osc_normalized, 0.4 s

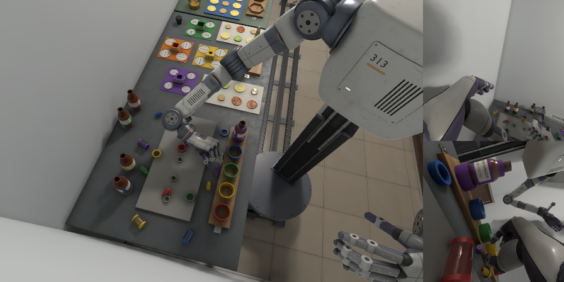R 391 -248 45, 30 66 -69, -60 69 40, 11, tips 15 28 125, 15 66 126, 6 43 74, -10 40 66, -21 39 60. L 424 113 414, -9 -85 -52, -85 34 -41, 96, tips 15 11 123, 21 -104 125, 4 -104 125, -13 -105 122, -28 -103 103. Base. Camera 662 -72 860, -37 -27 -89, -67 74 5

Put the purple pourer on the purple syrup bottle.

[-0.023, 0.062, -0.132, -0.011, -0.001, 0.001, 0.94, 0.000, 0.037, 0.000, 0.001, -0.031, 0.006, 0.000, 0.000, 0.000, 0.000, 0.000, 0.000, 0.000, 0.000, 0.000, 0.000, 0.000, 0.000, 0.000, 0.000, 0.000, -1.00, 0.000, 0.000, 0.000, 0.000, 0.000, 0.000, 0.000, 0.000, 0.000, 0.000, 0.000, 0.000, 0.000, 0.000, 0.000, 0.000, 0.000, 0.000]
